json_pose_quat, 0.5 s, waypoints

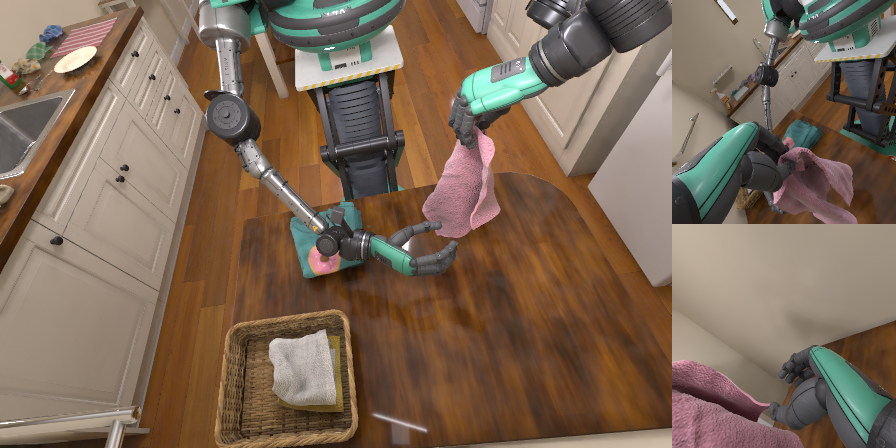R 536 127 988, -30 95 -1, 95 30 1, 37, tips 15 21 124, 21 72 125, 4 73 125, -13 73 122, -27 75 110. L 446 189 1157, -4 -10 -99, 35 93 -11, 0, tips 21 -44 122, 22 -59 127, 4 -52 125, -13 -48 122, -27 -50 109. Base. Camera 853 16 1556, -56 -13 -82, 7 98 -20
{"right": {"position": [0.536, 0.127, 0.988], "rotation": [0.566, -0.418, -0.573, -0.420], "gripper": 0.037, "thumb": [0.015, 0.021, 0.124], "index": [0.021, 0.072, 0.125], "middle": [0.004, 0.073, 0.125], "ring": [-0.013, 0.073, 0.122], "little": [-0.027, 0.075, 0.110]}, "left": {"position": [0.446, 0.189, 1.157], "rotation": [0.013, -0.177, -0.983, 0.052], "gripper": 0.000, "thumb": [0.021, -0.044, 0.122], "index": [0.022, -0.059, 0.127], "middle": [0.004, -0.052, 0.125], "ring": [-0.013, -0.048, 0.122], "little": [-0.027, -0.050, 0.109]}, "base": [0.000, 0.000, 0.000]}

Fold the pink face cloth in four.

{"right": {"position": [0.528, 0.134, 0.989], "rotation": [0.568, -0.416, -0.575, -0.418], "gripper": 0.034, "thumb": [0.015, 0.022, 0.124], "middle": [0.004, 0.072, 0.125], "ring": [-0.013, 0.072, 0.122], "little": [-0.027, 0.074, 0.110]}, "left": {"thumb": [0.020, -0.074, 0.105], "index": [0.019, -0.034, 0.115], "middle": [0.005, -0.043, 0.120], "ring": [-0.013, -0.049, 0.122], "little": [-0.027, -0.051, 0.109]}}
